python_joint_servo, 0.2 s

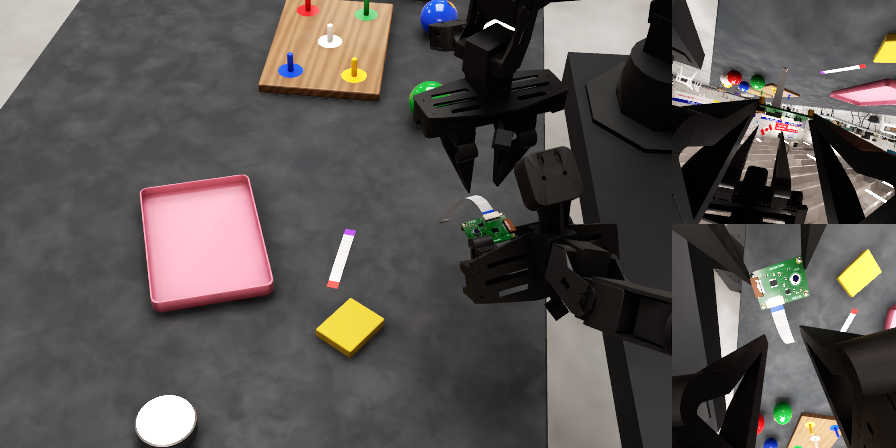R joints 49 14 88 2 76 114, 339 -144 167, -1 4 -100, 92 40 0, 32. L joints 64 26 98 -23 -8 22, 321 -85 138, 34 -82 -46, 92 40 -2, 49. Camera 436 580 779, 5 -72 -69, -100 -8 1
right.servo_j([0.847, 0.248, 1.543, 0.036, 1.330, 1.994])
right.gripper.move(0.032)
left.servo_j([1.115, 0.458, 1.718, -0.395, -0.133, 0.390])
left.gripper.move(0.049)

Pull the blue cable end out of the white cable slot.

right.servo_j([0.851, 0.257, 1.546, 0.045, 1.318, 1.992])
left.gripper.move(0.039)
